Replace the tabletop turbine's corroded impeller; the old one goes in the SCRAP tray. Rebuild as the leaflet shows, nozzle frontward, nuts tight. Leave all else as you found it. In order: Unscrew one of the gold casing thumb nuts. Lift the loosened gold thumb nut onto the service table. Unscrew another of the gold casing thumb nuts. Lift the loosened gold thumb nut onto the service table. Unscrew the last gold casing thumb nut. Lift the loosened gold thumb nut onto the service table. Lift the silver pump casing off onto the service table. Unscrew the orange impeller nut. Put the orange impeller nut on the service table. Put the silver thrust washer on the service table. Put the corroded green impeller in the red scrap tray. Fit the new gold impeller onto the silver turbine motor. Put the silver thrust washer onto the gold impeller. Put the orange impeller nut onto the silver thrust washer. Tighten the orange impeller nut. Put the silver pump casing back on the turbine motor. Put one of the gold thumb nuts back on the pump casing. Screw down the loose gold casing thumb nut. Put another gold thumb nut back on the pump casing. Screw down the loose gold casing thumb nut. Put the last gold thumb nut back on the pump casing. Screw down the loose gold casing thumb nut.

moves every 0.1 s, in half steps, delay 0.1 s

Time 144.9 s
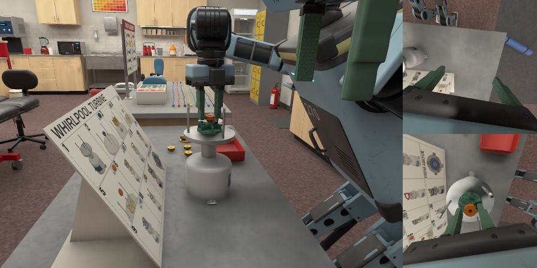C519 R508544407499600500595501531035e514498483 L533511313500600500496500400110e600474280

R500500500500610498500e504482500
R500500500502610500500
R500498500502610500500
R500500500500610500500e506480502
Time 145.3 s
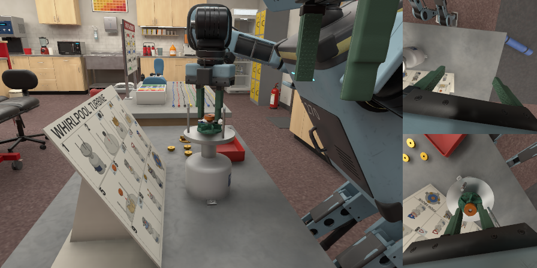C519 R508544407500600500586500450035e515494483 L533511313500600500496500400110e600474280

R500500500500610500500
R500500500500610498500e508476503
R500500500500610498500
R500500500500612500500
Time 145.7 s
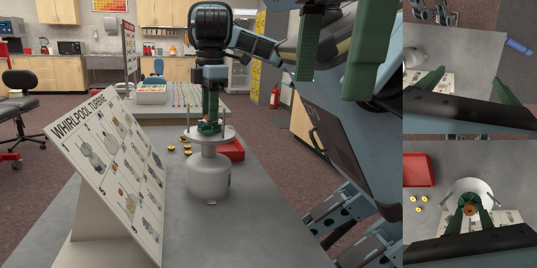C519 R508544407500600500520500402035e517489483 L533511313500600500496500400110e600474280

R500500500500610500500e508476497
R500500500500610500500
R500498500500610500500
R500500500500610500500e512470495
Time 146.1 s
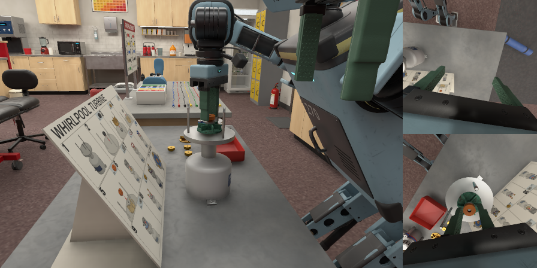C519 R508544407500600500441500419035e518484482 L533511313500600500496500400110e600474280

R500500500500612500500
R500500500500604498500
R500500500500562498500
R500500500500522500500
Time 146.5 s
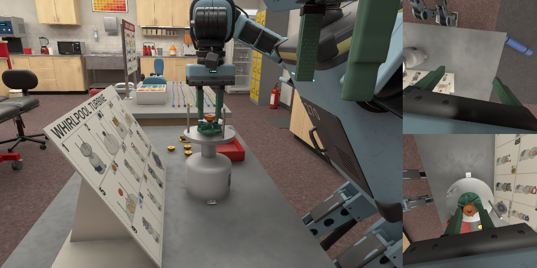C519 R508544407500600500401500484035e521479482 L533511313500600500496500400110e600474280

hold
hold
R500500500500456500481e498504500
R500500500500412500500
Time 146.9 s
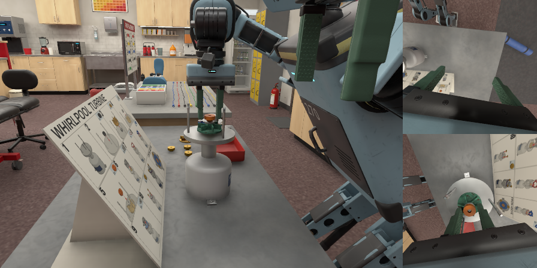C519 R508544407500600500401500483035e521478481 L533511313500600500496500400110e600474280

R500500500500396500500
R498500500500394500500
R498500500498394500500e490524503
R498500500498394500500
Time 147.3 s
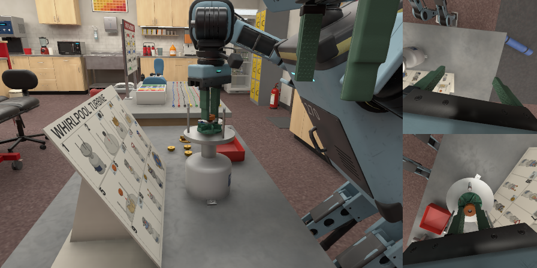C519 R509544407500600500442500419025e519484482 L533511313500600500496500400110e600474280

R498500500498394502500
R498500500498396502500e494518502
R498500500498396502500
R498500500498396502500
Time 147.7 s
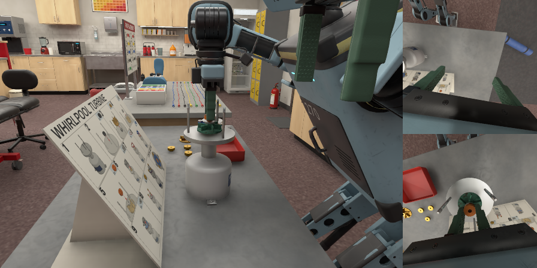C519 R509544407500600500518500402025e517488483 L533511313500600500496500400110e600474280

R498500500498394500500
R498500500498394500500e496516502
R498500500498394500500
R498500500498396500500
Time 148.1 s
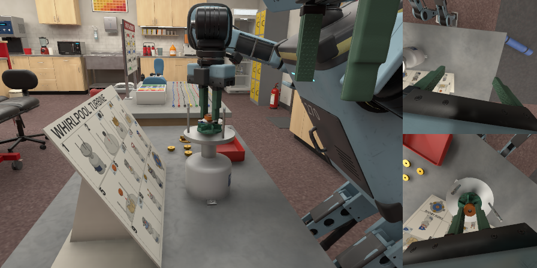C519 R509544407500600500583500444025e516493483 L533511313500600500496500400110e600474280

R498500500498396500500
R500500500498394500500e496516500
R500500500498394500500
R500500500498394500500e498510500
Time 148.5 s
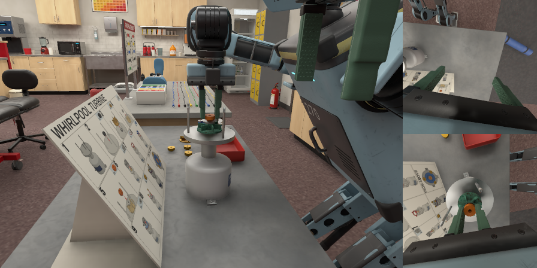C519 R508544407500600500598500520025e515497482 L533510313500600500496500400110e600474280

R500500500498396500500
R500500500498394500500
R500500500498394500500
R500500500498394500500e498510500
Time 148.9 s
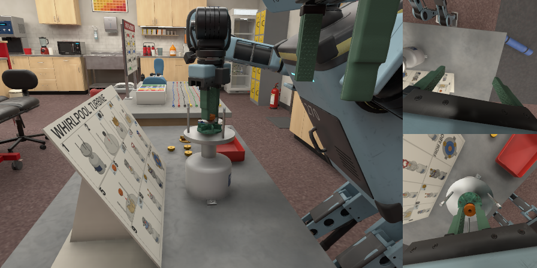C519 R508544407500600500554500584025e514500482 L533511313500600500496500400110e600474280

R500500500498396502500
R500500500498396502500
R500498500498394500500e498512498
R500496500498394500500
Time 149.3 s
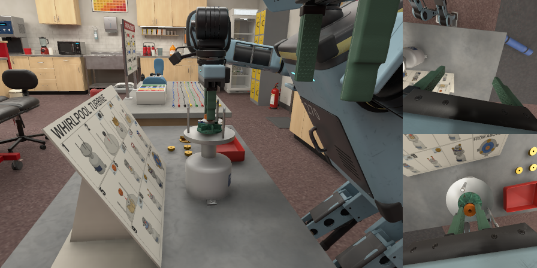C519 R508544407500600501478499598025e513503482 L533511313500600500496500400110e600474280

R500496500498394500500e502484504
R500494500498396500500e502480506
R500492500498394500500
R500490500498402500500e498502500
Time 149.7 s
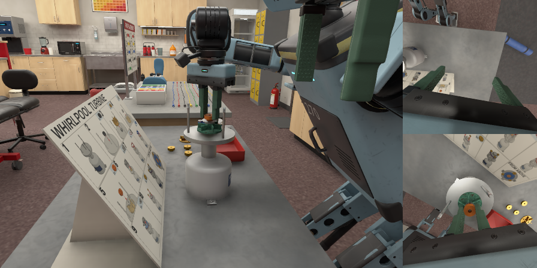C519 R508544407500600501415499552025e514502482 L533511313500600500496500400110e600474280

R500490500498440500500
R500490500498480500500
hold
R500490500498500500500
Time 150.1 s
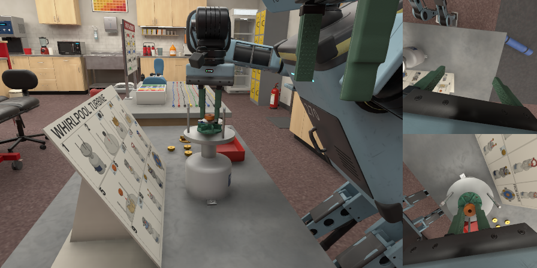C519 R508544407500600501402500518025e513503481 L533511313500600500496500400110e600474280

R500500500500500500500
hold
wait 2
R500496500500544500510
R500492500500588500500
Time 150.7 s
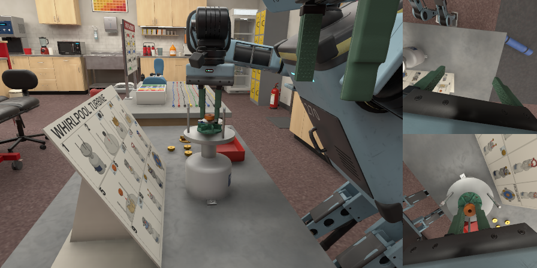C519 R508544407500600500402500517025e513503482 L533511313500600500496500400110e600474280

R500492500500604500500e504480504
R500500500500606498500e504478502
R500502500500604498500
R500502500500604500500
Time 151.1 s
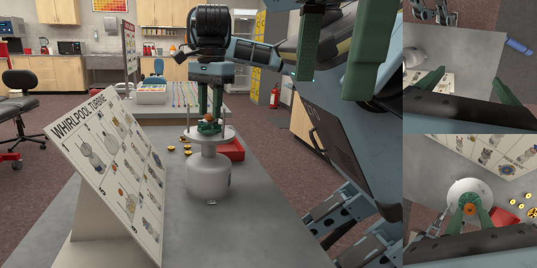C519 R508543407500600500438500578035e514500482 L533511313500600500496500400110e600474280

R500502500502606500500
R500500500502606500500e504482500
R500500500500604500500
R500500500500604500500e504484502
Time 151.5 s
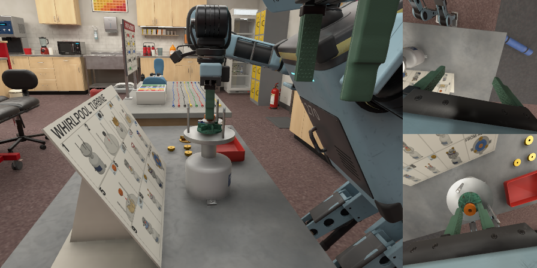C519 R508543407500600500513500599035e515497482 L533511313500600500496500400110e600474280

R500500500500604498500
R500500500500604498500e506478500
R500502500500606500500
R500500500502606500500
